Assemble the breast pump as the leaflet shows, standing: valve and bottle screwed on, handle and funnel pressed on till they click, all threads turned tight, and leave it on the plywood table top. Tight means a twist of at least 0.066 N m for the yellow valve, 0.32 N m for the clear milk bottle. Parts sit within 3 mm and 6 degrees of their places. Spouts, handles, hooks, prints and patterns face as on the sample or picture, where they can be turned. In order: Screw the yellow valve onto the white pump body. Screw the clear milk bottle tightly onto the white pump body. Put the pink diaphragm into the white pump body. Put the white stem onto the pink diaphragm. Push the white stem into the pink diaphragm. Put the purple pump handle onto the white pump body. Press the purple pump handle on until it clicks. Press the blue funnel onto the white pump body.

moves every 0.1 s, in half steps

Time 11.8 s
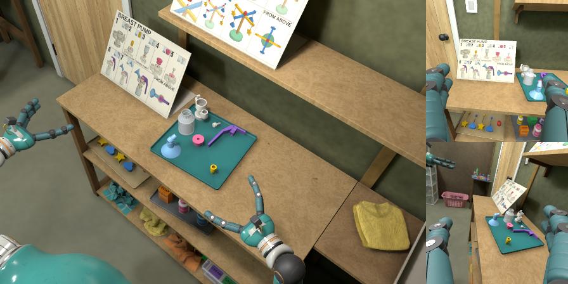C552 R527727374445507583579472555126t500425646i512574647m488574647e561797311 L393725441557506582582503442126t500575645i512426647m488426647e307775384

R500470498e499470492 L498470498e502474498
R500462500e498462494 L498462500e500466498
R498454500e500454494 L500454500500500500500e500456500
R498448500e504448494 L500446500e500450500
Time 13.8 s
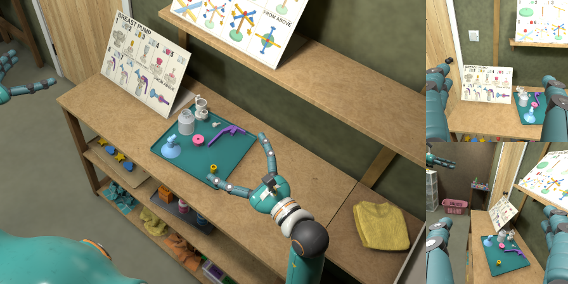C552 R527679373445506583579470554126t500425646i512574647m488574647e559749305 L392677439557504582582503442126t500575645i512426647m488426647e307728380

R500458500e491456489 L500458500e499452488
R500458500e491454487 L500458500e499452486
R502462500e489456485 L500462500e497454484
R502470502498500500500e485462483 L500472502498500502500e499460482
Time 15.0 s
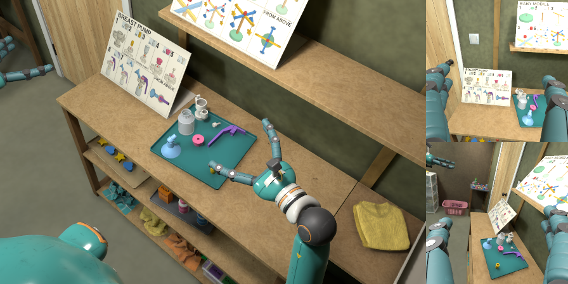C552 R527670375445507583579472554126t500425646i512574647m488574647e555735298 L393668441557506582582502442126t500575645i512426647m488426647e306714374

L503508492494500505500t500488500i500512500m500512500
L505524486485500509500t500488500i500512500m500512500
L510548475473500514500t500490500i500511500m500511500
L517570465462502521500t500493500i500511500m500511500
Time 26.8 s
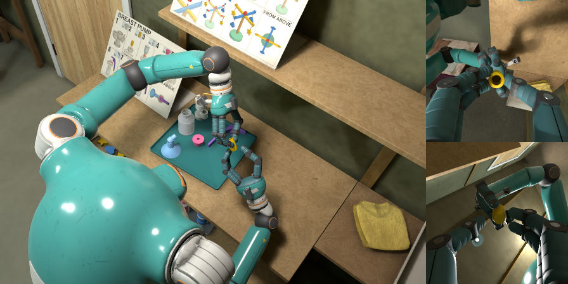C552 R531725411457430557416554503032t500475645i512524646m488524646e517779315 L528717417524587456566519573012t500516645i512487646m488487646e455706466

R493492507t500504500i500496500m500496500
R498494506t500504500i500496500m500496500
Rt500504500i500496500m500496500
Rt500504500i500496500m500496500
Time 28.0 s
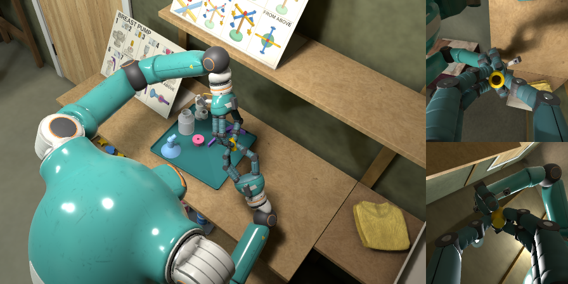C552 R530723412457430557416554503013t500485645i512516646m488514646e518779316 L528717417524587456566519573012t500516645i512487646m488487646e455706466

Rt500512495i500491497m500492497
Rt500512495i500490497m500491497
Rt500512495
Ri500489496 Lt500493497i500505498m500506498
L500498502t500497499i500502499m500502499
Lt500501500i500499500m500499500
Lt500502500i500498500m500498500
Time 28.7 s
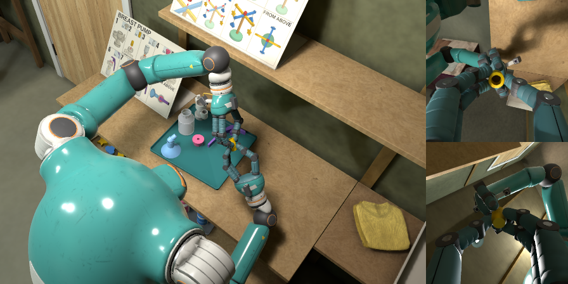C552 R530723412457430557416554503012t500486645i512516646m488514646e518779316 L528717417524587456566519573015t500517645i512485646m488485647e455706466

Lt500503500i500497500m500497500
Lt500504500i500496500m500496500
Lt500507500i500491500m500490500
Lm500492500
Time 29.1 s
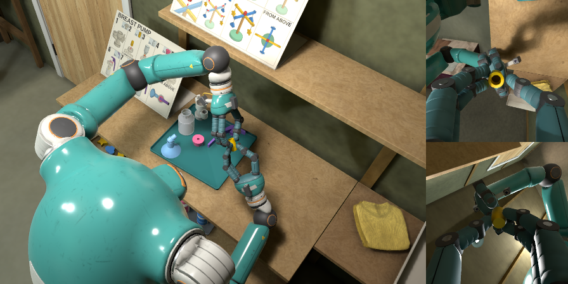C552 R530723412457430557416554503012t500486645i512516646m488514646e518779316 L528717417524587456566519573027t500523645i512479647m488479647e455706466

hold
L500498500m500498500
L498494504
L495490510
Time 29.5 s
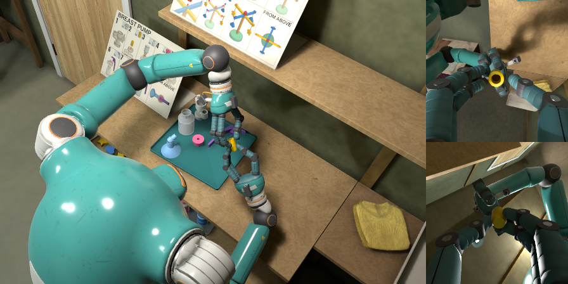C552 R530723412457430557416554503012t500486645i512516646m488514646e518779316 L528717417524587456566519573033t500525645i512475647m488476647e454705466

R500504502500500498500 L490490525502494500500
R501510508501502492500 L482492543506486498500t500505500i500496500m500496500
R504528522503504482500 L477504564512476495500t500513500i500488500m500488500
R507546537506504470500 L471520582515464491500
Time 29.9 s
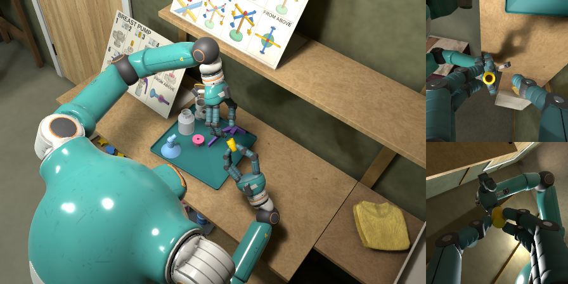C552 R531728415451434557422562506012t500486645i512516646m488514646e520779318 L523716429532588466555512583047t500533645i512469647m488469647e447704470

R508562549509504463500 L470540594517450489500t500508500
R510564551509504459500 L472554596517440487500
R507552541509504467500t500513494i500489496m500490496 L474564592511436487500e409544509
R504534526506502478500 L479572591503434486500
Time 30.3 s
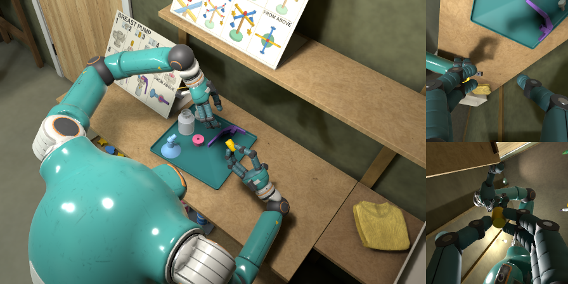C552 R532740424437444554441580513012t500486645i512516646m488513646e530776328 L518729450550587493513500599057t500538645i512464647m488464647e427710474

R501516514501502488500 L483576589497434488500
R502504504t500513495 L485578587491434489500
R500500500500500500500 L487580587484434495500
L487578587478432500500
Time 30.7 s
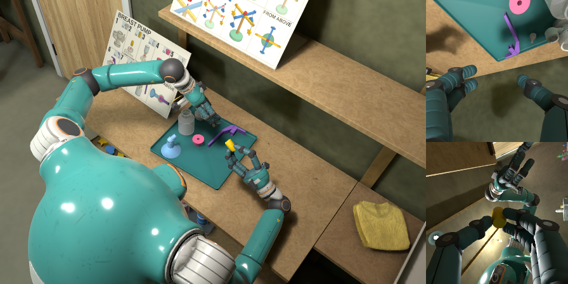C552 R532742425435446554444582513012t500486645i512516646m488513646e531775330 L514746470553584512464510593057t500538645i512464647m488464647e414721472

R500500500 L489576587471430508500
L489570587467428513500
L489562585466426519500
L489550583466428525500
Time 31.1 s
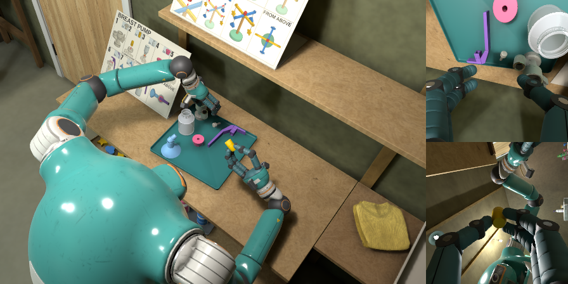C552 R532742425435446554443581513012t500486645i512516646m488513646e531775330 L512759487538591515424522562057t500538645i512464647m488464647e418726470

L490538577467430531500
L488526569471436534500
L489514559477446530500
L490506547484458527500
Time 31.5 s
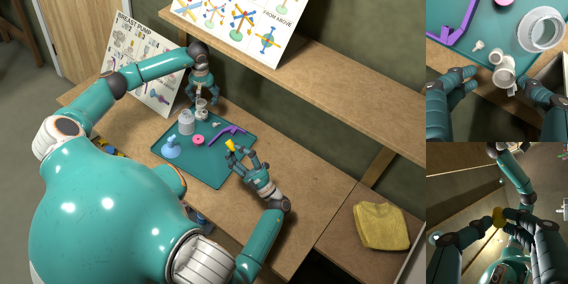C552 R532742426435446554443581513012t500486645i512516646m488513646e531775330 L508766504509600503401508511057t500538645i512464647m488464647e435721470

L491502531490472519500
L494500520495482512500
L497500510
hold
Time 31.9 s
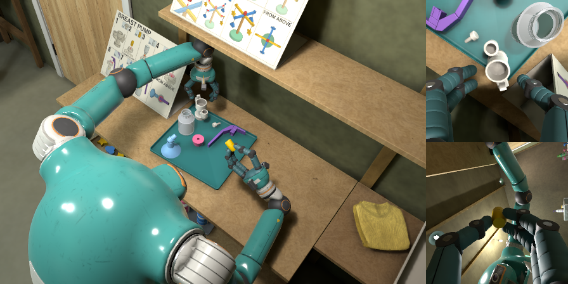C552 R532742425435446554443581513012t500486645i512516646m488513646e531775330 L507766507501600500400501499057t500538645i512464647m488464647e443716468

hold
L498510502
L496522502502500502500
L496534500
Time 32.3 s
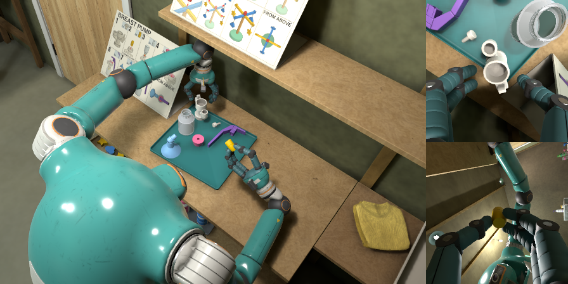C552 R532742425435446554443581513012t500486645i512516646m488513646e531775330 L507769507500600501400500499057t500538645i512464647m488464647e443717468

L498536500
L500532500
L500524500t500496500i500504500m500504500
L500516500t500495500i500505500m500505500
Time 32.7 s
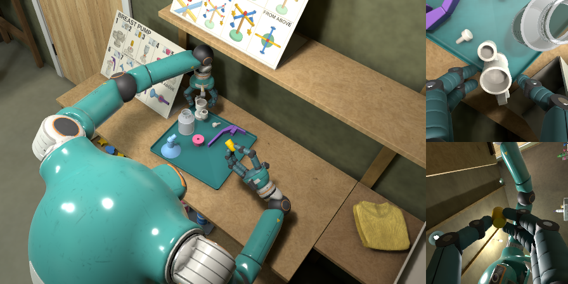C552 R532742425435446554443581513012t500486645i512516646m488513646e531775330 L506776507500600501400500499054t500536645i512465647m488465647e443720467

L500510500t500495500i500505500m500505500
Lt500495500i500505500m500505500
Lt500495500i500505500m500505500
Lt500495500i500505500m500505500
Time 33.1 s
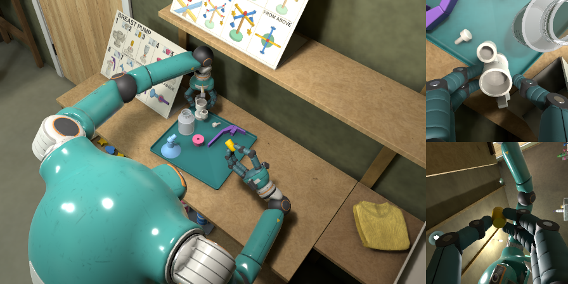C552 R532742425435446554443581513012t500486645i512516646m488513646e531775330 L506776507500600501400500499042t500530645i512471647m488471647e443721467

L500500500t500495500i500505500m500505500
Lt500495500i500505500m500505500
Lt500496499i500503499m500504499
Lt500487496i500510497m500510497
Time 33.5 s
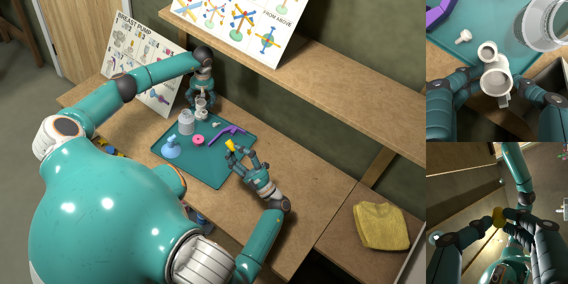C552 R532742425435446554443581513012t500486645i512516646m488513646e531775330 L506776507500600501400500499038t500528646i512473647m488473647e443721467

Lt500478492i500516495m500516495
Lt500476491i500518494m500518494
Lt500476491i500518494m500519494
hold
hold
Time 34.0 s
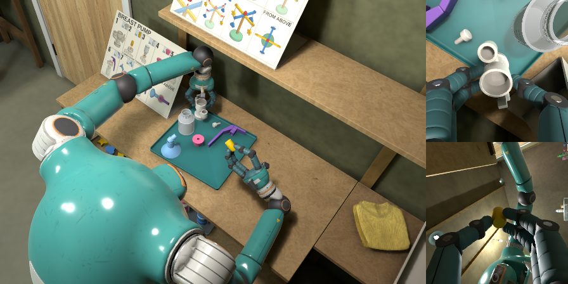C552 R532742425435446554443581513012t500486645i512516646m488513646e531775330 L506776507500600501400500499035t500526645i512474646m488474646e443721467

L500494500i500518495
L500486500498502498500
L500474496497508492500
L499466492495516484500
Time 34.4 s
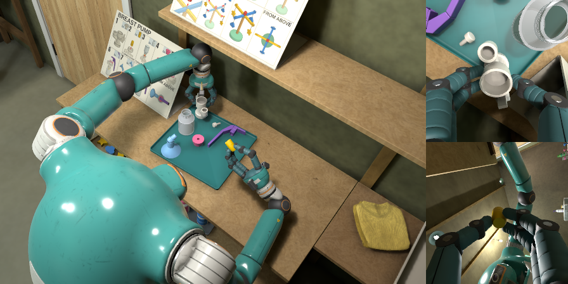C552 R532742425435446554443581513012t500486645i512516646m488513646e531775330 L507772507504600499400504504035t500526645i512474646m488474646e442720468

L497460488492526469500
L498458478489538457500
L495456463492546449500
L494452451497552444500
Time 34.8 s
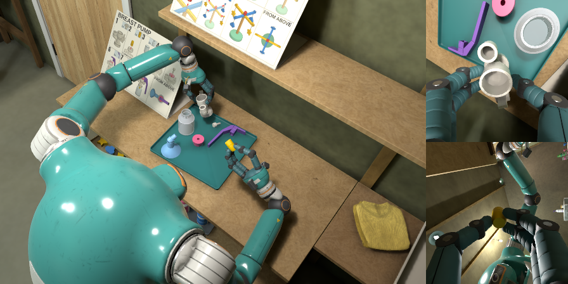C552 R532742426435446554443581513012t500486645i512516646m488513646e531775330 L507763500535593488413537532035t500526645i512474646m488474646e426724470

L493448437503556440500
L494444423509558441500
L495442411517558443500e436548475
L498438404520560445500
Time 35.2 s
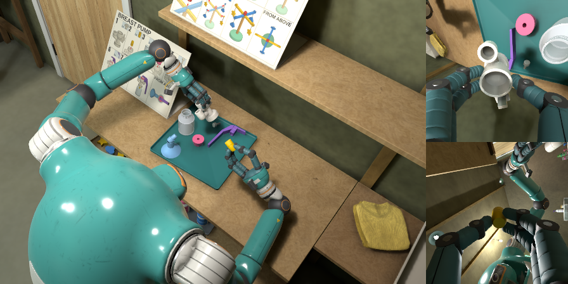C552 R532742425435446554443581513012t500486645i512516646m488513646e531775330 L506751485561576476450560563035t500526645i512474646m488474646e408733466

L502438398524560450500
L506436396528560454500
L513436395531560458500
L518438397531560462500
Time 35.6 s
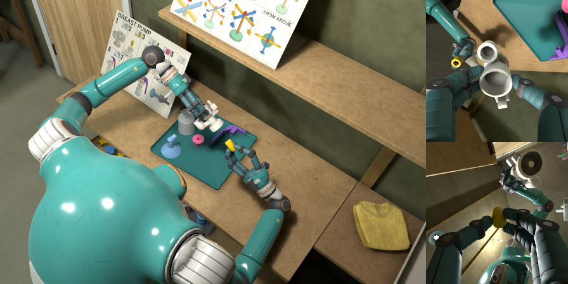C552 R532742425435446554443581513012t500486645i512516646m488513646e531775330 L508737462570559460505551586035t500526645i512474646m488474646e405739463

L524446408529556468500
L524454422524548474500
L518466445518534481500e546500502
L513480467511522487500
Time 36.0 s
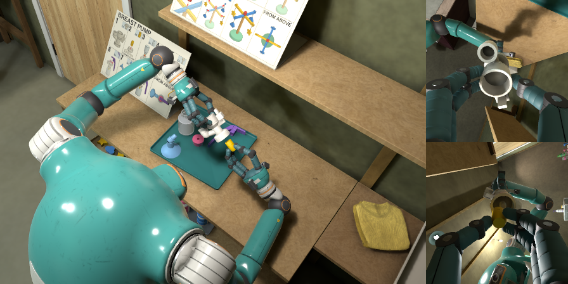C552 R532742425435446554443581513012t500486645i512516646m488513646e531775330 L513726444564555446546528584035t500526645i512474646m488474646e415739464

L507492485505512492500
L502498496
hold
hold
hold
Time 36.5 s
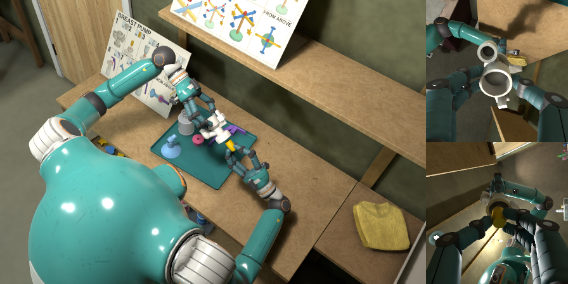C552 R532742425435446554443581513012t500486645i512516646m488513646e531775330 L513726442564554445550526583035t500526645i512474646m488474646e417739464

L504502498
L508504497500498500500
L510504497
L508504497
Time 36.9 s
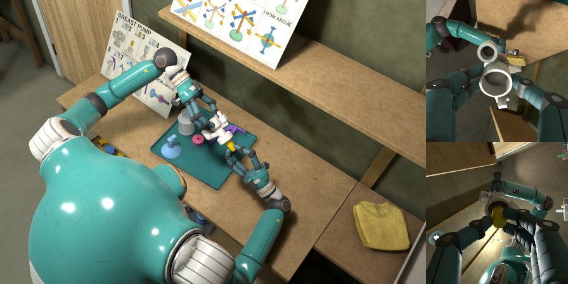C552 R532742425435446554443581513012t500486645i512516646m488513646e531775330 L515726442564554445549526583035t500526645i512474646m488474646e418739463

L506506495500500498500
L506506495
L506506495
L506504495
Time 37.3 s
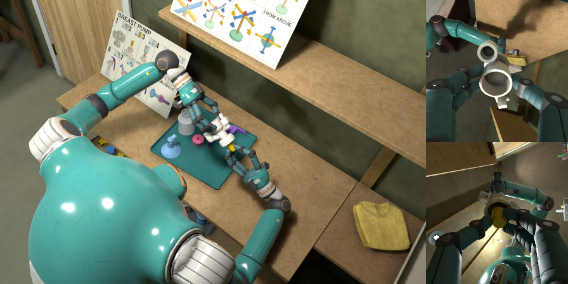C552 R532742425435446554443581513012t500486645i512516646m488513646e531775330 L517728441564553445549526583035t500526645i512474646m488474646e419740463

L506504495
L506506495
L504506494
hold
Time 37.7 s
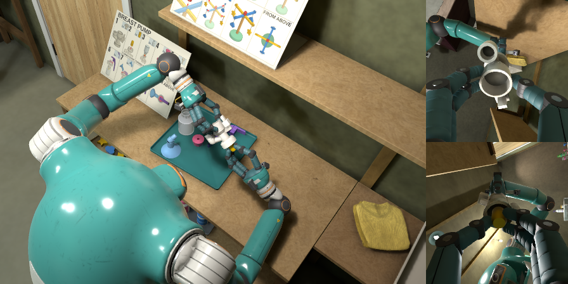C552 R532742425435446554443581513012t500486645i512516646m488513646e531775330 L518729440564553445549526583035t500526645i512474646m488474646e419741462

hold
hold
R500500502485488513500
R500500502470474526500
R500498502453460540500
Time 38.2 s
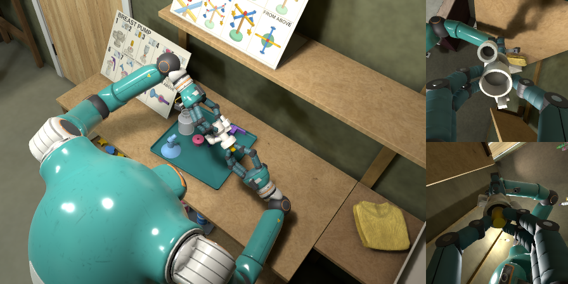C552 R532742426435446554435576498012t500486645i512516646m488513646e533775329 L518729440564553445549526583035t500526645i512474646m488474646e419741462

R500500502440448551500
R498500502435442557500i500487495
R498500504435442557500t500515493i500486494m500488495e527492492
R498500504433442557500t500517492i500484494m500487495
